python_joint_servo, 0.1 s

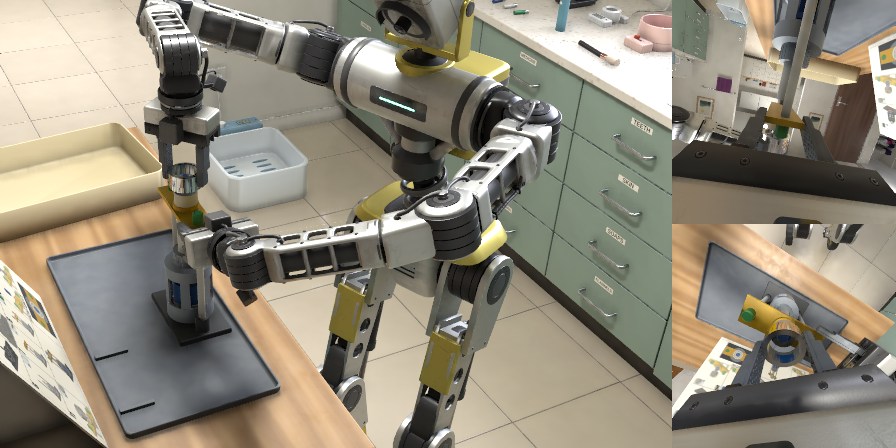R joints 114 45 -97 101 -71 96 -141, 429 -189 1134, -1 0 -100, -31 95 0, 53. L joints 87 11 -104 63 -5 59 -98, 455 -130 1072, -38 -89 -26, 92 -39 0, 48. Torso joints 463. Camera 1332 833 1909, -66 -52 -54, -64 77 4
right.servo_j([1.986, 0.780, -1.695, 1.771, -1.244, 1.682, -2.468])
right.gripper.move(0.053)
left.servo_j([1.519, 0.200, -1.817, 1.107, -0.083, 1.027, -1.712])
left.gripper.move(0.048)
torso.move(0.463)

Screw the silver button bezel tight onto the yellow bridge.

right.servo_j([1.972, 0.785, -1.700, 1.781, -1.257, 1.669, -2.465])
right.gripper.move(0.045)
left.gripper.move(0.041)
